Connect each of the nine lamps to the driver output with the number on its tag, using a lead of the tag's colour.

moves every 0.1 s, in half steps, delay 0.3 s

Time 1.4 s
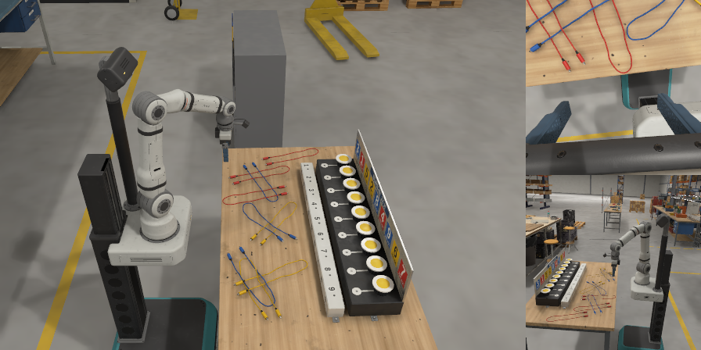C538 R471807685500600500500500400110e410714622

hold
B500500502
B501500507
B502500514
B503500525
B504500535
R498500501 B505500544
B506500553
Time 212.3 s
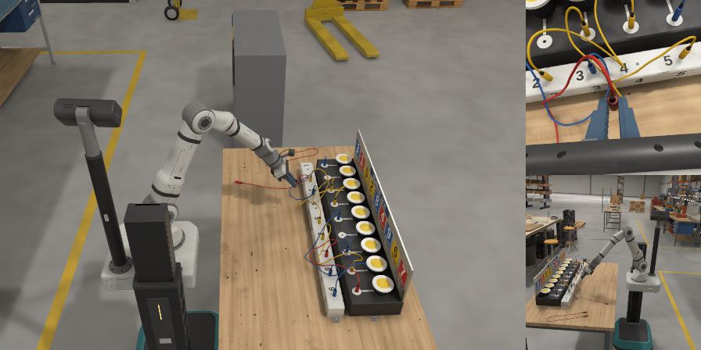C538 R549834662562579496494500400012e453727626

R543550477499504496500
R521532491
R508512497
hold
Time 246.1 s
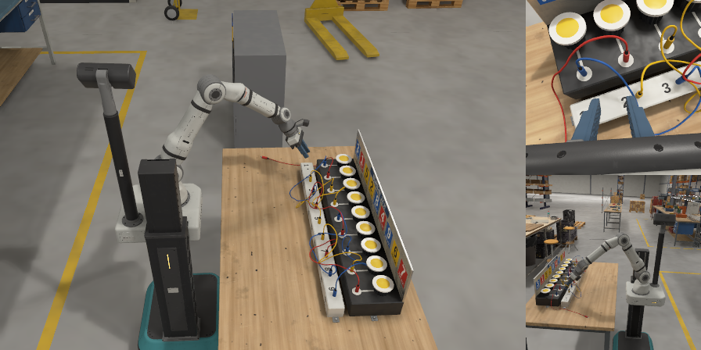C538 R562827712552585488478500402032e458729686

R425530583519508567500
R428538581520508565500
R432546578520510565500
R432556575522510564500
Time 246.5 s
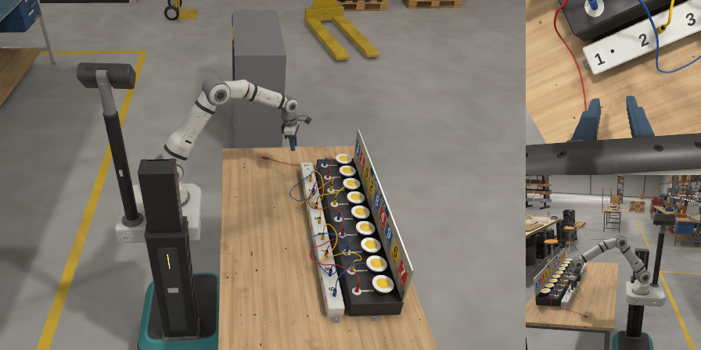C538 R545830731505600499472500404032e466737693

R433566574522510564500
R441574564520510558500
R451578551519508551500
R463572534515506536500
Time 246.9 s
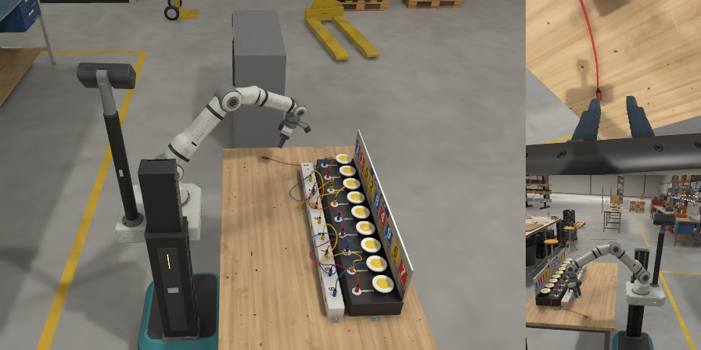C538 R530840747461591514467501406032e478751700

R476562518509504521500
R486538508
hold
R500500500500500500500
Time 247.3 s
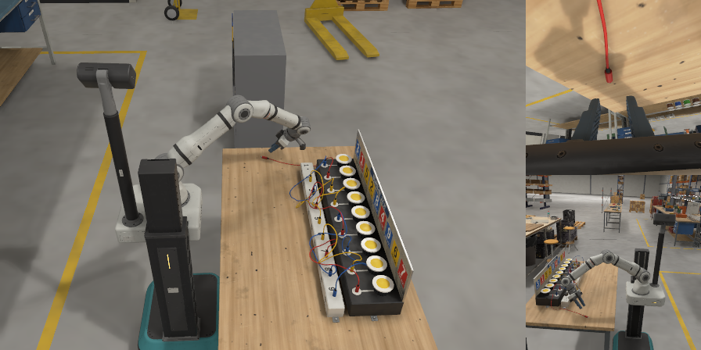C538 R521853756437574526462500407032e486763703

hold
hold
R489520506
R480536513
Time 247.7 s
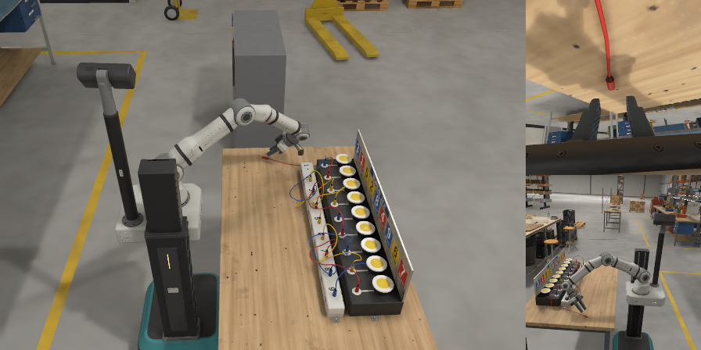C538 R520857757435571527462500408032e487767704

R477544516
R481536512
R485528507500500500500
R488520504
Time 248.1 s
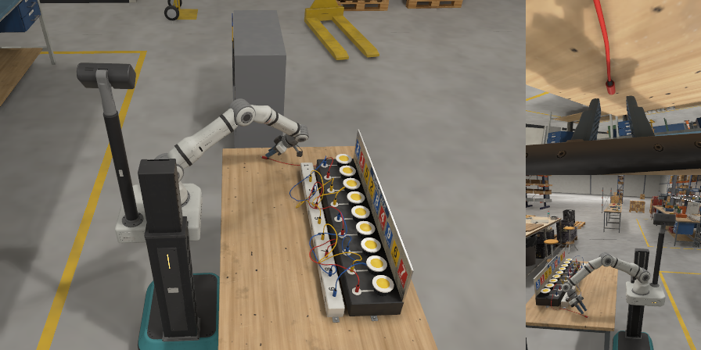C538 R517862759435571527462500408032e487769706

R492512503
hold
hold
R498500501500500500468
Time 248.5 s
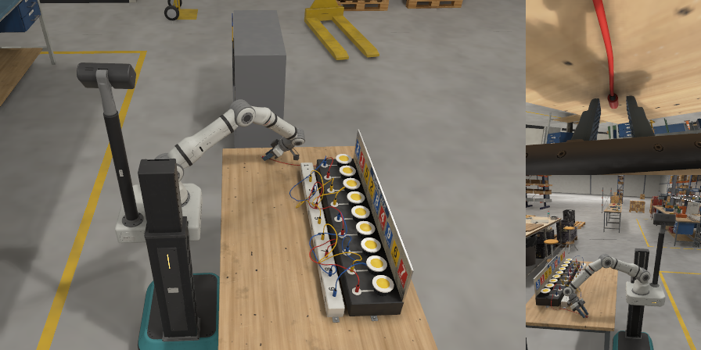C538 R514868760435571527462500408032e487770708

hold
hold
hold
hold
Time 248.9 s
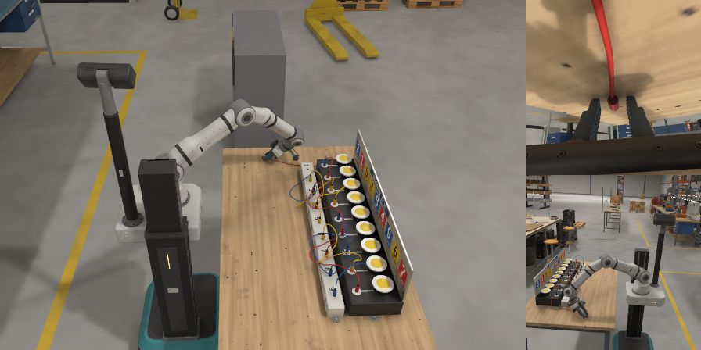C538 R514868761435571527462500408030e487770708

hold
hold
hold
R504468495499500498500
R510434490497498492500
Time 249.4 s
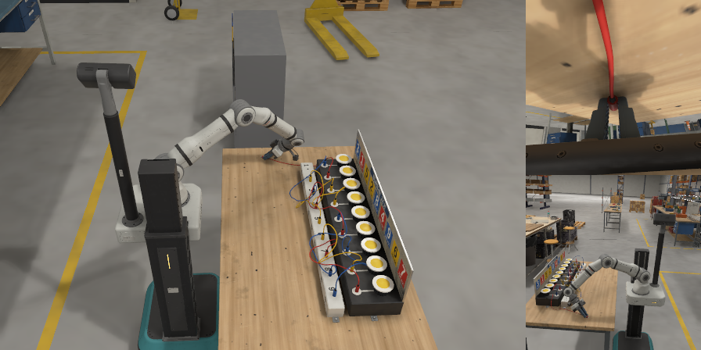C538 R514868761435571527462500408012e487770708

R523408477492496476500
R536402465484494459500
R550408454478492446500
R560420446476490440500
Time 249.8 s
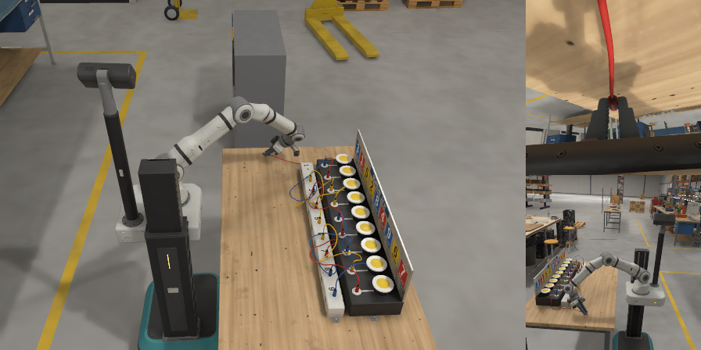C538 R515860759437574525463500407012e485765707

R566436441477490437500
R570448441478490436500
R571462438480490435500
R574472438480490432500
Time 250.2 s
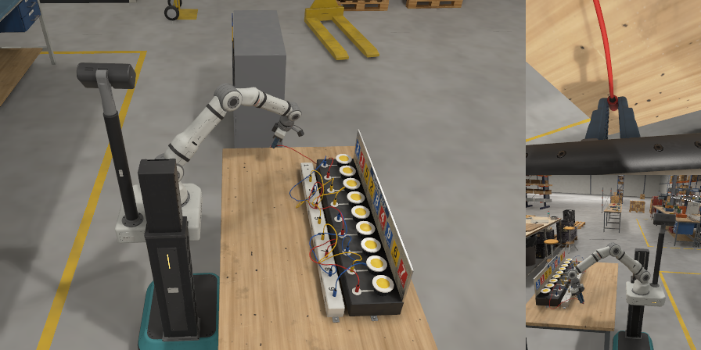C538 R528840748474596508469500405012e470743700

R577482436481490433500
R576490438483490435500
R573504444485490438500
R567514453487492444500
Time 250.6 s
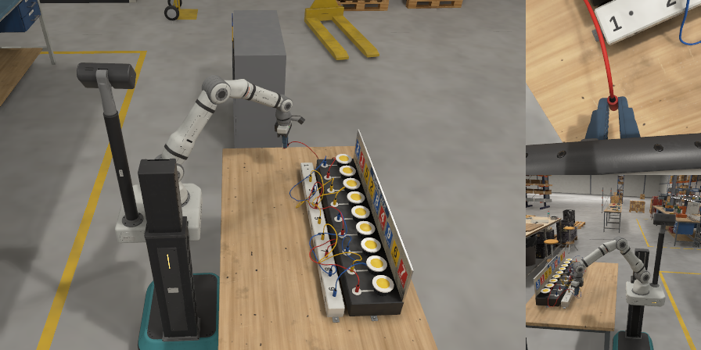C538 R541834737515599496475500403012e462735696

R556522462490494455500
R547528469493494462500
R537534476494494469500
R532538483496496475500
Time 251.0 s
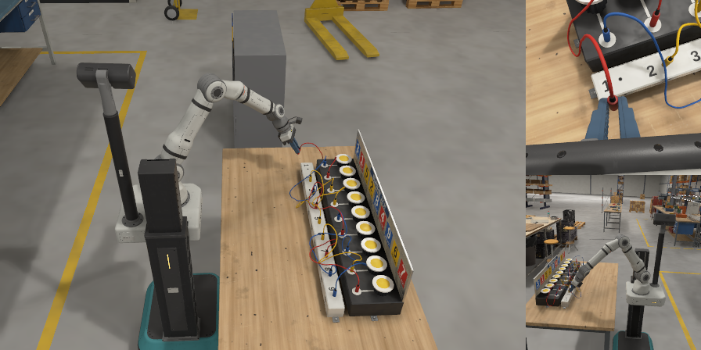C538 R556835726553584489480500402012e458731693

R529544488
R525546490
R515532493
hold
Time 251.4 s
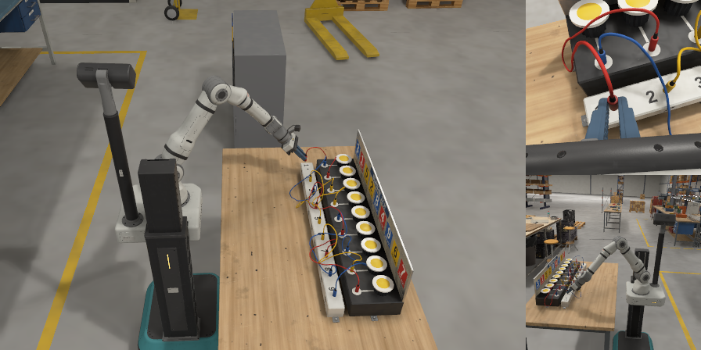C538 R564843721570571488484500401012e464736695

R500500500
hold
R502502499
R503506500500500497500
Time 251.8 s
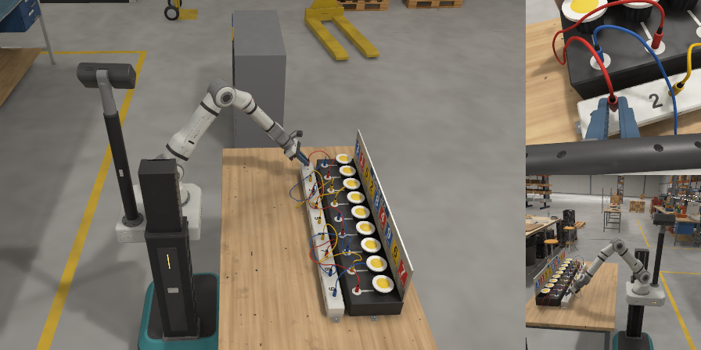C538 R566847720570571488483500401012e467739695

R503512500
R501514502
R500514500499500498500
R500512500
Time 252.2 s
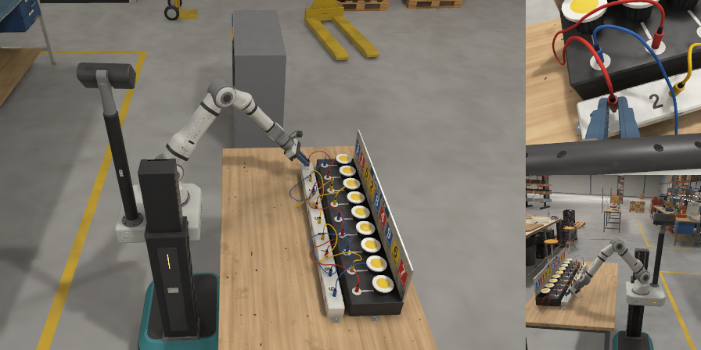C538 R566849720570570489483501401012e468739696

R500514500
R500512500
R500514500
R500514500
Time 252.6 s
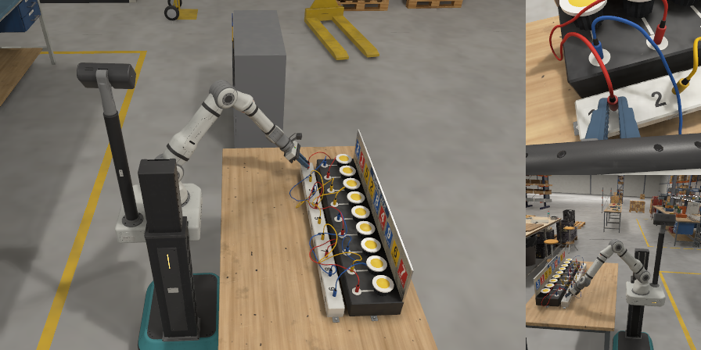C538 R566851720571569488483500401012e469741697

hold
hold
R502516499
R503522500
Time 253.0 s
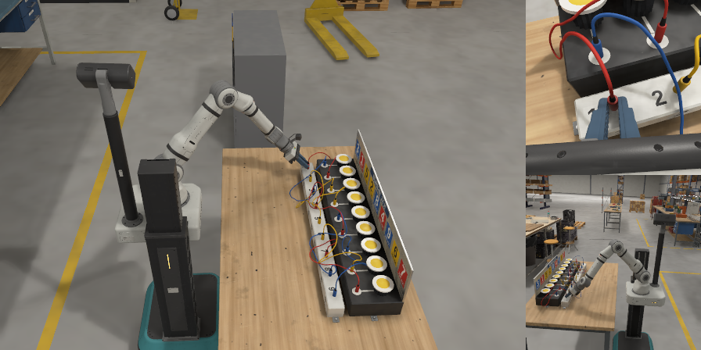C538 R566852720572569488483500401012e469741697

R503530500
R503538500
R503534500
R500528500
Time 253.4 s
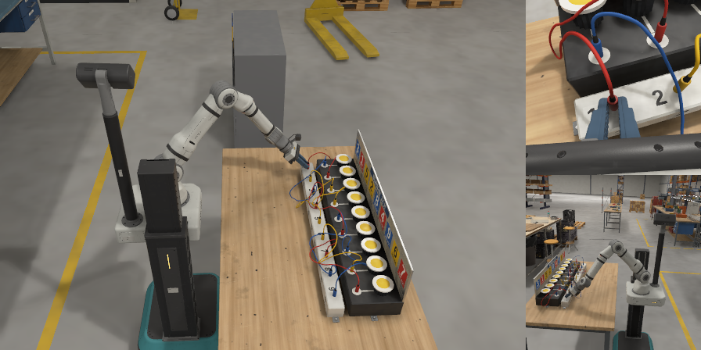C538 R566853720572568488483500401012e470742698

R500516500
R500506500
R500498500
R500494500
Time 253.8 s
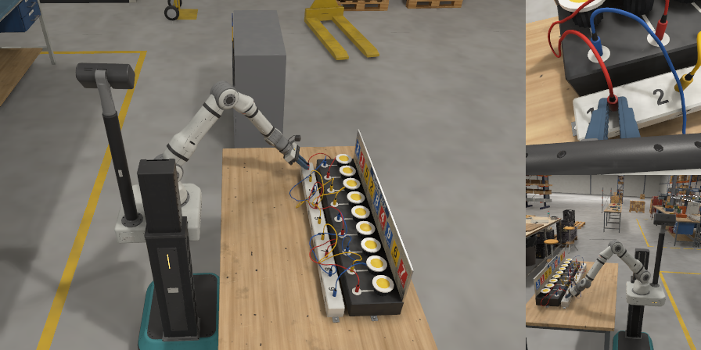C538 R566853720573568488483500401012e470742698

hold
hold
R500498500
hold
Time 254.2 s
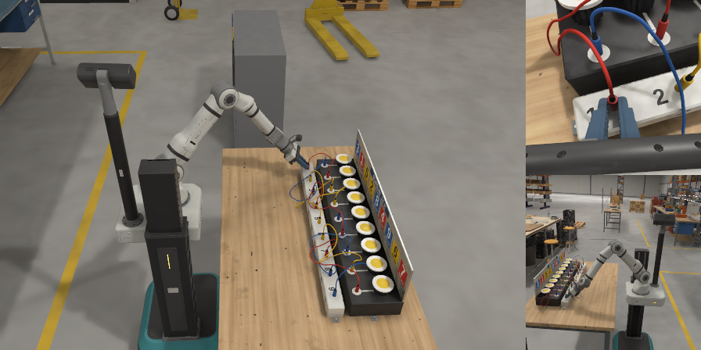C538 R566853720571570488483500401012e470742697

hold
hold
R500500500
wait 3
R500500500500500500510
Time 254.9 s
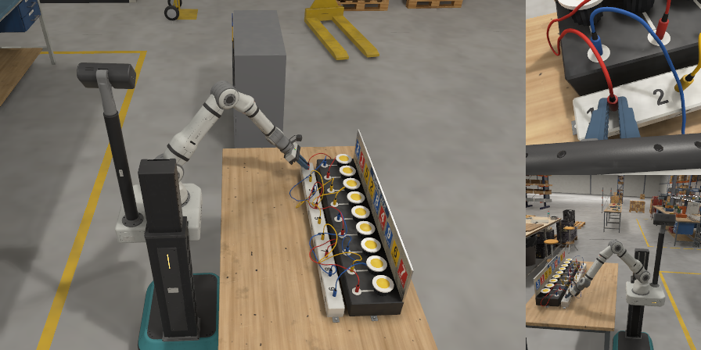C538 R566853720571570488483500401012e470742697

R500500500500500500506
hold
hold
R500500500500500500510
R494494499
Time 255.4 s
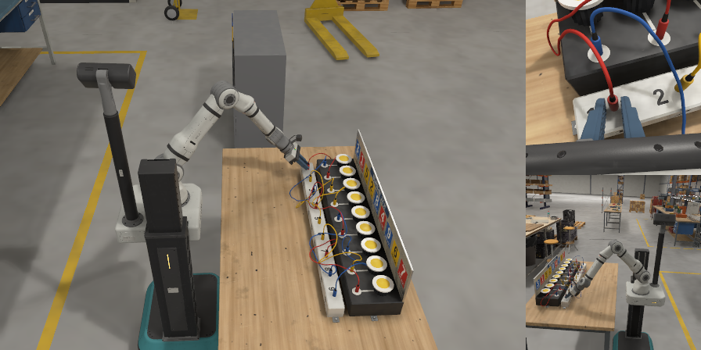C538 R566853720571570488483500401022e470742697

R486484501
R475470504
R468458507
R461444508
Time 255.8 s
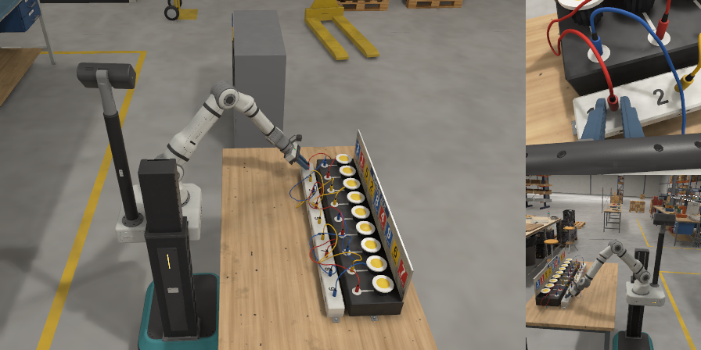C538 R566852720571570488483500401018e469741697

R456430506
R454422505
R452420507
R453422508
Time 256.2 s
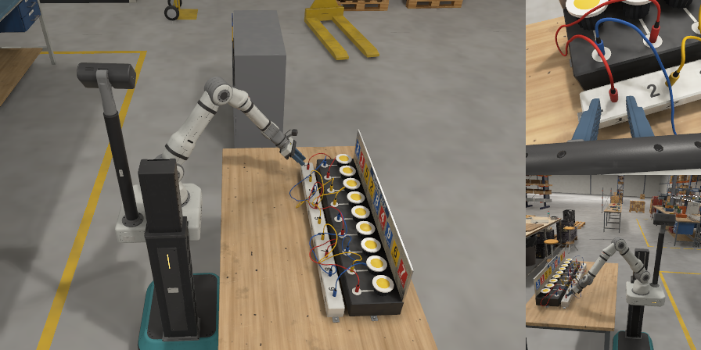C538 R559843722571569488484500401032e459733694

R453422508
R453422508
R454422505
R465442504
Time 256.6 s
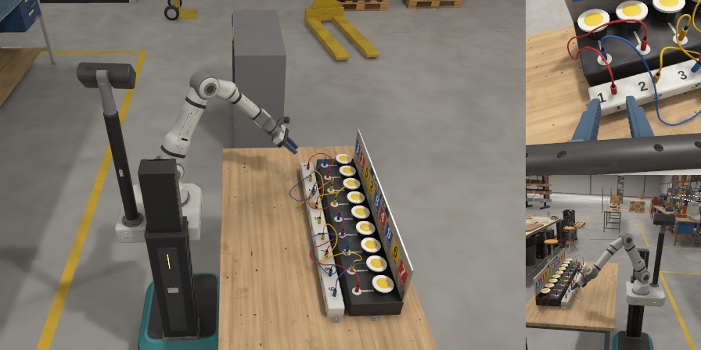C538 R550828723571569488484500401032e449726690

R484472502
hold
hold
hold
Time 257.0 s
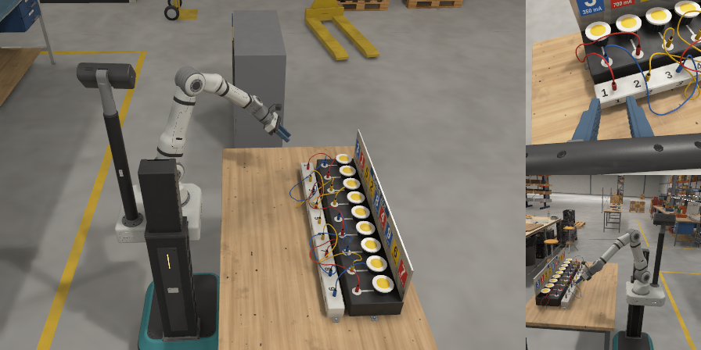C538 R540812724571570489484500401032e436720684

R500498500
hold
hold
hold
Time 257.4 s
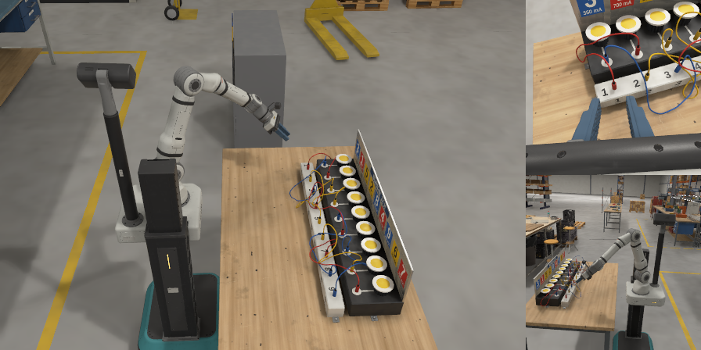C538 R541812724571570488484500401032e436720684

hold
hold
hold
hold
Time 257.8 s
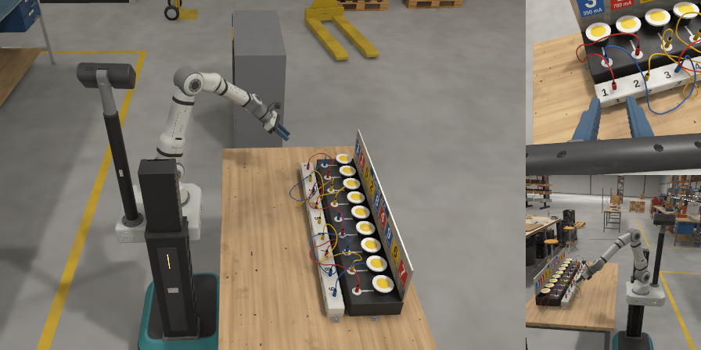C538 R541812725571570488484500401032e436720684

hold
hold
hold
hold
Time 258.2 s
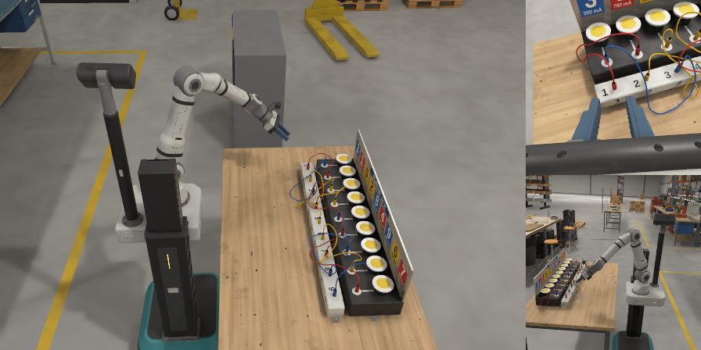C538 R541812725571570488484500401032e436720684

done
